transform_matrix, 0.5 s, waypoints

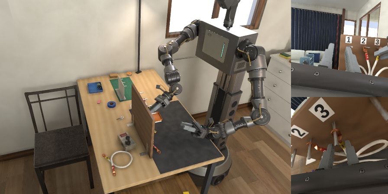R 691 111 1021, 88 5 -47, -16 -90 -40, 26. L 607 336 1042, 87 -27 42, -23 -96 -14, 26. Base. Camera 1319 1087 1924, -43 -70 -57, -87 50 3
right matrix: 0.448 -0.164 0.879 0.691 -0.430 -0.902 0.050 0.111 0.784 -0.400 -0.474 1.021; gripper: 0.026
left matrix: -0.446 -0.229 0.865 0.607 -0.022 -0.963 -0.267 0.336 0.895 -0.138 0.424 1.042; gripper: 0.026
base: 0.000 0.000 0.000

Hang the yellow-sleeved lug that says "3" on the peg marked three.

right matrix: 0.484 -0.153 0.861 0.623 -0.426 -0.901 0.080 0.123 0.764 -0.406 -0.502 1.022
